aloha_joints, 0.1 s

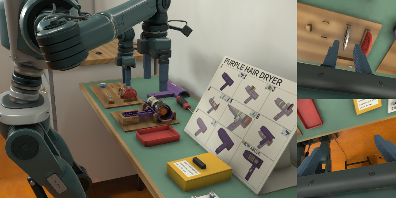R joints 91 96 -74 130 -80 102 -146, 288 -390 256, 0 0 -100, 0 -100 0, 110. L joints 62 51 -79 119 69 -89 69, 375 188 74, 0 0 -100, 3 -100 0, 30. Torso joints 424. Base. Camera -47 -1270 543, 32 88 -34, 94 -34 0
[1.088, 0.882, -1.385, 2.075, 1.210, -1.552, 1.203, 0.27, 1.580, 1.683, -1.298, 2.263, -1.389, 1.783, -2.542, 1.00, 0.424, 0.000, 0.000, 0.000]

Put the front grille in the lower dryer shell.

[1.070, 0.882, -1.394, 2.070, 1.182, -1.529, 1.201, 0.00, 1.580, 1.683, -1.298, 2.263, -1.389, 1.783, -2.542, 1.00, 0.424, 0.000, 0.000, 0.000]
